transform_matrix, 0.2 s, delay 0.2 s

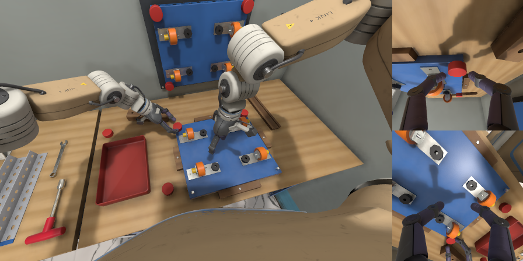R 316 -157 121, -3 7 -100, -63 77 7, 53, tips 0 -35 146, 0 34 146. L 491 -22 56, 0 -59 -81, 100 1 -1, 44, tips 0 30 145, 0 -31 146. Base. Camera 92 -19 552, 56 -14 -81, -25 -97 0
right matrix: -0.774 -0.633 -0.028 0.316 -0.633 0.771 0.065 -0.157 -0.019 0.068 -0.997 0.121; gripper: 0.053; thumb: 0.000 -0.035 0.146; index: 0.000 0.034 0.146
left matrix: -0.013 1.000 -0.002 0.491 0.809 0.009 -0.588 -0.022 -0.588 -0.009 -0.809 0.056; gripper: 0.044; thumb: 0.000 0.030 0.145; index: 0.000 -0.031 0.146
base: 0.000 0.000 0.000

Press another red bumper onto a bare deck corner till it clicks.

right matrix: -0.182 -0.981 -0.060 0.281 -0.971 0.170 0.168 -0.058 -0.154 0.089 -0.984 0.098; thumb: 0.000 -0.035 0.145
left matrix: -0.015 1.000 0.000 0.465 0.864 0.013 -0.504 0.042 -0.504 -0.007 -0.864 0.081; gripper: 0.052; thumb: 0.000 0.034 0.145; index: 0.000 -0.035 0.146
